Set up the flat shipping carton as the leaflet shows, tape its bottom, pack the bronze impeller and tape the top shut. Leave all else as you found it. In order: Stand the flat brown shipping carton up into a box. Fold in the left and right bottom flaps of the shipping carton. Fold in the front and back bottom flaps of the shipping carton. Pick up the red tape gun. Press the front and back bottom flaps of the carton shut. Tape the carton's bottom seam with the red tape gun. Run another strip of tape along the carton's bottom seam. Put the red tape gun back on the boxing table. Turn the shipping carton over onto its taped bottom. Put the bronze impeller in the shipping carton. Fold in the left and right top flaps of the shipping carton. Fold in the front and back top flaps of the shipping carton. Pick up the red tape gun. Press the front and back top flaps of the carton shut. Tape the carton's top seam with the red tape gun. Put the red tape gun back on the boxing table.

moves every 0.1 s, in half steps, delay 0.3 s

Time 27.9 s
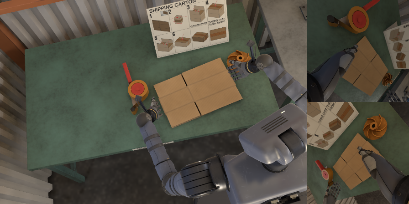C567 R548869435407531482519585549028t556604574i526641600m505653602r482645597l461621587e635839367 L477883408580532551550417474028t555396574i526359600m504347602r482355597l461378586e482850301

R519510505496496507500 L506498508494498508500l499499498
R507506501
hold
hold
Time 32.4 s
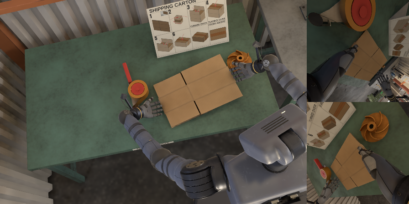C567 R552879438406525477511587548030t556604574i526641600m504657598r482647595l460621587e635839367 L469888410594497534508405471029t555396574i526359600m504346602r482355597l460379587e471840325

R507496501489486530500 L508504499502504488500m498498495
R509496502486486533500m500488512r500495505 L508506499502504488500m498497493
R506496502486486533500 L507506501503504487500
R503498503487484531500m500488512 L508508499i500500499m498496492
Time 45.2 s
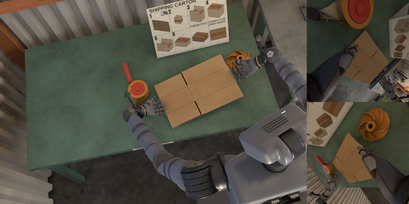C567 R556878442406514470503593536029t556604574i526641600m504656599r483644598l460623585e632835374 L472887411593504536514405473029t555396574i527359600m505345600r483358601l460378587e474843321

R488528495504504493500m500493507e497502497 L523510506491498521500m498506506r500497496
R490524497502504491500m500493507 L521512507491498521500m497505505
R493520499502504491500i501504495m500495505r500501499 L519512505491496521500m497505505e505506488
R493518499505504491500m500493506r500502498 L519514505491496524500m497503503
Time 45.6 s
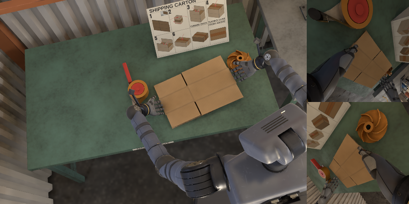C567 R555884442406522473510592538028t556604574i526641600m504653603r482642600l460623585e632836373 L475889412591518537528406478027t555396574i527359600m506349605r483359602l461378587e476845318

R494514498505504491500r500503497 L519516505491496524500
R494508498504504493500m500495504 L519516505492496522500m496500499
R494504498502502494500i500503496m501497502r500501499 L519516505493494521500m496498498
R491502498501502496500 L519516505492494519500m496497496
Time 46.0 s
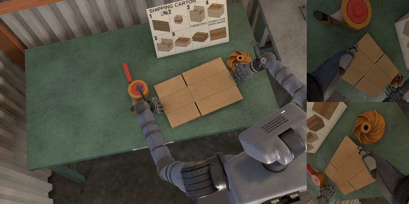C567 R554889442408530476519590540025t556604574i527640601m504649607r482643599l460623585e631836373 L478892414585537538545412485025t555396574i527359600m505353609r483358601l461378587e477846316

R490500500501502496500m500499500 L519516505492494516500m496496496
R488500498501502496500m500501499 L516514506494496511500m496496495
R485500496m500502498 L515512504m495495495
R485502496 L507506501499500492500m495494494
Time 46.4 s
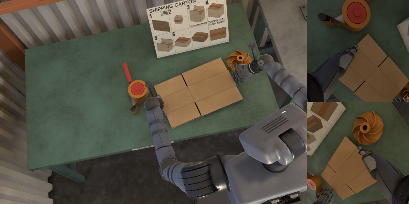C567 R553890441409535479525588542024t556604574i526641601m505647608r482645597l460623585e631837372 L481894415575553539561421491024t555396574i527359600m505354610r483358601l461378587e480847315

R490502497m501500500 L494500495505502478500m495494494
R493502499m501499502 L479496491508504468500m495495494r500501500
R496504499 L472494487511504462500m496495494r499497496
Rm501498502 L470494486512504458500
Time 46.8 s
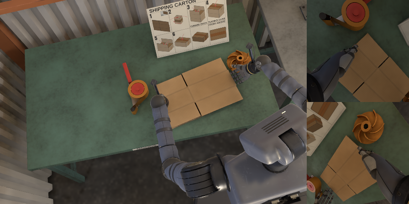C567 R551891441409538480527587542027t556604574i526641601m504652603r482645597l460623585e630837372 L484895416572558539565424493027t555396574i527359600m505350605r483358601l461378587e482848316

R497504500m500499501 L470496486512506458500
R496504502 L470498486510508459500m496495494
R496506502m500498503 L469502485512508460500m496495494r500497496
Rm500498503 L469506485513510459500m496495494
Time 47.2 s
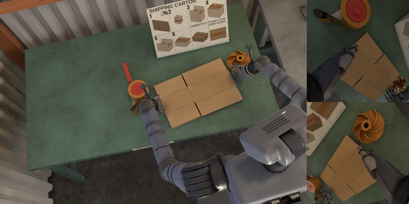C567 R551891440409538480527587542028t556604574i526641601m505654601r482645597l460623585e630837372 L479891415584537540546412485028t555396574i527359600m504348603r483359602l461378587e478847315

R499504502 L469506485513510459500m496494493
L475508487512510463500
R499506502r500499501 L484508492509508471500m496494492
Rm501498502 L494506495504506480500m496495494
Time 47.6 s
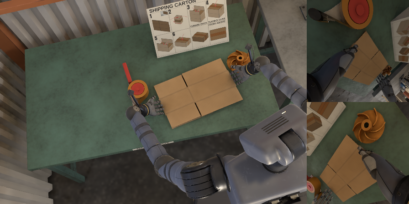C567 R550892440409538480527587542028t556604574i526641601m504654601r482646597l460623585e630837372 L473888412592510537521405475028t555396574i527359600m504348603r483358601l461378586e473843319

Rr500499501 L501506498m496497495
Rm501498502r500499501 Li500500499m496498497
Rm500498503 Lm497495493l500499499
Rr500499501 Li500500499m497494492
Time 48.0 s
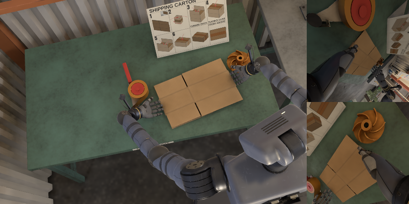C567 R550892441410538480527587542028t556604574i526641601m504654601r482645597l460623585e630837372 L468887410594491532501405469028t555396574i527359600m504347603r483358601l460378586e468836328

R499502502 Li500496495l499499498
Rm500496504 L507504498500500497500l499498497
R499500504496500499500m500495505 L507500498498498499500
R501496508495500496500m500496504 L506494499496498502500l500499499
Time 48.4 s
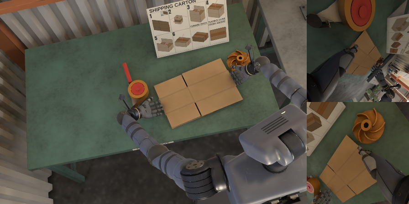C567 R550892441410538480527586542028t556604574i526641601m505654602r482645597l460623585e630837372 L468887410594490532501405469027t555396574i526361603m504347602r483358601l461377586e468836328

R501492508495500496500m500499500 L503494500496498505500l500499499
R498488506494500495500r500501499 L500496497496498507500l500499498
R496484505494502495500m500502498 L497498497496496507500m502503504l500498498
R493484505494502495500m500502498 L497502497497496510500m503505507
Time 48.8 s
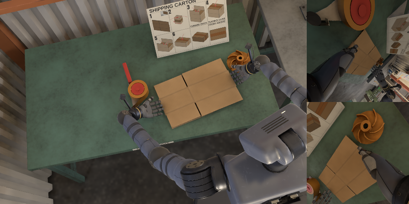C567 R551892442410539480529587540027t556604574i526641601m505651604r482644598l460623585e629836373 L469886410594492533503405470030t555396574i526360601m503344598r483358601l460377586e469838326

R492492504495500496500 L500506500497496510500
R489498501495500496500m500501499 L504508501496498507500
R491506498498500496500 L507508504498498506500l500501501
R496510499 L506506502498498506500
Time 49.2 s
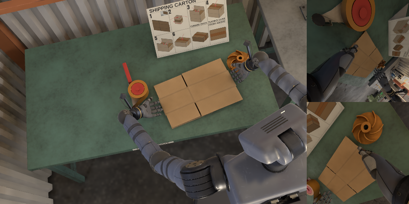C567 R550889443411541479532587536027t556604574i526641600m505653603r482645597l460623585e628834376 L468886410594499535510404472029t555396574i526359601m503344598r483358601l460376584e470841322

R498510499 L504502501
R500508500 L503500500499500502500l500501501
R500508500
L502500501
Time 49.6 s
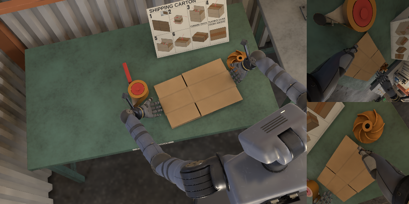C567 R548890443413543478534587535028t556604574i526641600m505654602r482645597l460623585e625834377 L469888410593505537515405474028t555396574i526359601m504346602r483358601l460376584e472842320

hold
hold
L500500500
Rm499499500
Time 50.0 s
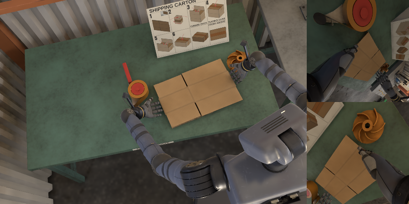C567 R548891443413543478534587535028t556604574i526641600m505654602r482645597l460623585e625834377 L470888410593506537516405475028t555396574i526359601m504346602r483358601l460377585e472842320

L502500501
L504500501m501500500
R500502500 L506500502
Rm500501500 L507500504
L507500504
R501500498m500500501 L509500502m499500500
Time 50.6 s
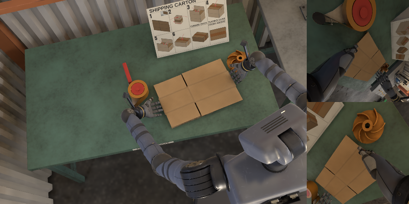C567 R548891443413543478534587535028t556604574i526641600m504653601r482645597l460623585e625834377 L470888410593506537516405475028t555396574i526359601m504346602r483358601l460377585e472842320

R503502500 Lr500497496
R504502501500500503500m500498502 L504500501500500500500r500497495
R504502501 L504500501r499497495
R506502499500500503500 Lr499497494
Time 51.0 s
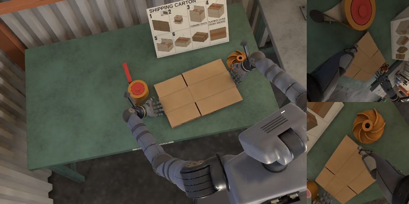C567 R548892443413543478534587535028t556604574i526641600m504655601r482645597l460623585e625834377 L471888411593506537516405475028t555396574i526359601m505346601r483358601l460377585e473843320

R506502499500500503500 Lr499497494
R506502499501498506500m500499501 L504500501m499501501r500497494
R504500498501498506500 Lr500500499
R504500498501500506500 Lm499502501r500501500
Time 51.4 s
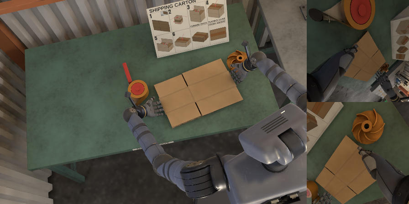C567 R549892443412542478533587535028t556604574i526641600m504653602r482645597l460623585e625834376 L472888411593507537517405475029t555396574i526359600m504346601r482357600l460377585e473843319

R501498498501500506500 Lm499502502r500499499
Rm499499502 L503500503m500502502r500498497
Lr500497496
L502500501m500503503
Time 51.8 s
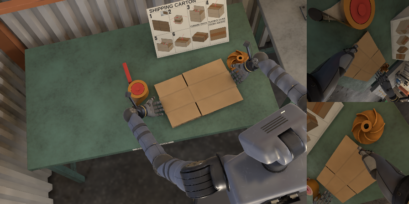C567 R550892443411540478530588536028t556604574i526641600m505654601r482645597l460623585e627835375 L472888411593507537517405475029t555396574i526359600m504346601r482358601l460377585e473843319

Lr500497496
Lm500503503r500497495
R503500500499498504500 Lm500502502r500497495
R508500499497496510500 Lr500497494
